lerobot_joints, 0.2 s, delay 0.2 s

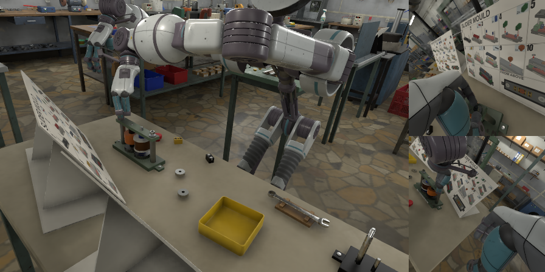R joints 16 78 42 115 90 -81 -1, 574 -532 204, 0 0 -100, 94 35 0, 51, tips 21 22 153, 30 93 155, 6 94 154. L joints 138 -6 -102 86 81 -107 138, 684 -227 115, 0 0 -100, -64 -77 -1, 5, tips 24 -40 134, 26 -76 135, 9 -54 92. Torso joints 348. Base. Camera 1152 532 514, -67 -57 -47, -67 74 7
{"right_j1.pos": 16.5, "right_j2.pos": 77.8, "right_j3.pos": 42.1, "right_j4.pos": 115.2, "right_j5.pos": 90.5, "right_j6.pos": -80.6, "right_j7.pos": -1.3, "right_grip.pos": 43, "right_thumb_x.pos": 21.3, "right_thumb_y.pos": 22.3, "right_thumb_z.pos": 152.8, "right_index_x.pos": 30.2, "right_index_y.pos": 93.4, "right_index_z.pos": 154.5, "right_middle_x.pos": 5.9, "right_middle_y.pos": 93.6, "right_middle_z.pos": 154.1, "left_j1.pos": 137.7, "left_j2.pos": -5.6, "left_j3.pos": -101.7, "left_j4.pos": 85.8, "left_j5.pos": 81.4, "left_j6.pos": -106.7, "left_j7.pos": 137.6, "left_grip.pos": 4, "left_thumb_x.pos": 24.5, "left_thumb_y.pos": -40.0, "left_thumb_z.pos": 133.5, "left_index_x.pos": 26.4, "left_index_y.pos": -76.5, "left_index_z.pos": 135.0, "left_middle_x.pos": 8.8, "left_middle_y.pos": -54.3, "left_middle_z.pos": 92.4, "t1.pos": 348.4, "forward.pos": 0.0, "left.pos": 0.0, "turn_left.pos": 0.0}

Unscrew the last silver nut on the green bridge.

{"right_j1.pos": 16.5, "right_j2.pos": 77.9, "right_j3.pos": 42.2, "right_j4.pos": 115.2, "right_j5.pos": 90.5, "right_j6.pos": -80.6, "right_j7.pos": -1.3, "right_grip.pos": 43, "right_thumb_x.pos": 21.3, "right_thumb_y.pos": 22.4, "right_thumb_z.pos": 152.8, "right_index_x.pos": 29.9, "right_index_y.pos": 93.5, "right_index_z.pos": 154.5, "right_middle_x.pos": 5.7, "right_middle_y.pos": 93.9, "right_middle_z.pos": 154.0, "left_j1.pos": 136.7, "left_j2.pos": -5.4, "left_j3.pos": -100.5, "left_j4.pos": 85.6, "left_j5.pos": 80.2, "left_j6.pos": -107.8, "left_j7.pos": 137.4, "left_grip.pos": 0, "left_thumb_x.pos": 24.5, "left_thumb_y.pos": -45.0, "left_thumb_z.pos": 133.5, "left_index_x.pos": 27.4, "left_index_y.pos": -71.9, "left_index_z.pos": 135.6, "left_middle_x.pos": 8.8, "left_middle_y.pos": -54.4, "left_middle_z.pos": 92.2, "t1.pos": 347.6, "forward.pos": 0.0, "left.pos": 0.1, "turn_left.pos": 0.0}
